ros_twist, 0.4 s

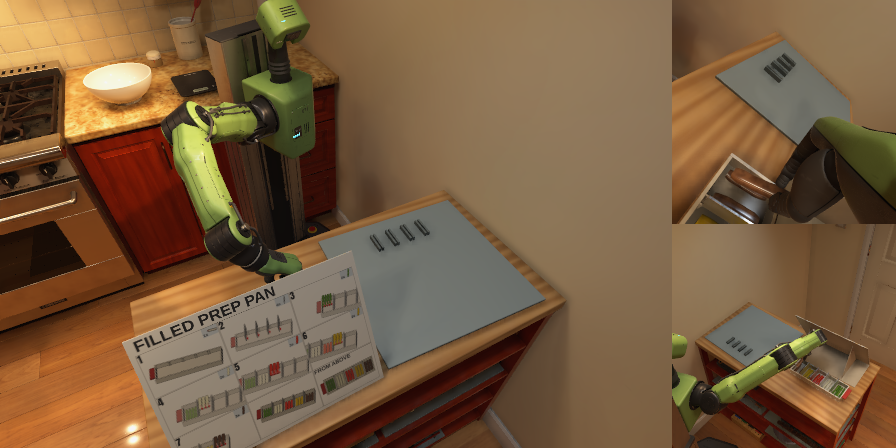R 538 -427 96, 7 -12 -99, 37 93 -9, 2, tips 15 33 125, 16 56 126, 6 44 68, -10 41 60. Base. Camera 1009 -724 830, -51 51 -69, 71 70 -1

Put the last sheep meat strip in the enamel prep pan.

twist: {linear: {x: 0.002, y: 0.005, z: -0.016}, angular: {x: 0.00, y: -0.03, z: -0.04}}
gripper: {position: 0.000}
thumb: {thumb_x: 0.000, thumb_y: 0.000, thumb_z: 0.000}
index: {index_x: 0.000, index_y: 0.000, index_z: 0.000}
middle: {middle_x: 0.000, middle_y: 0.000, middle_z: 0.000}
ring: {ring_x: 0.000, ring_y: 0.000, ring_z: 0.000}
cmd_vel: {linear: {x: 0.000, y: 0.000}, angular: {z: 0.000}}
